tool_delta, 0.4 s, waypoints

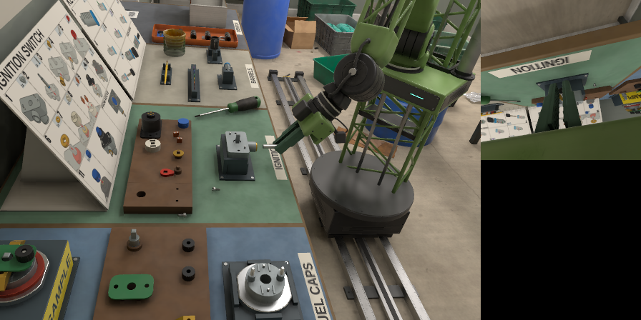R 136 518 751, -62 78 -7, 14 3 -99, 8. Base. Camera 559, 6 59 80, 99 -11 0

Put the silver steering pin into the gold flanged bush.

R496498508500501505492 B500500500
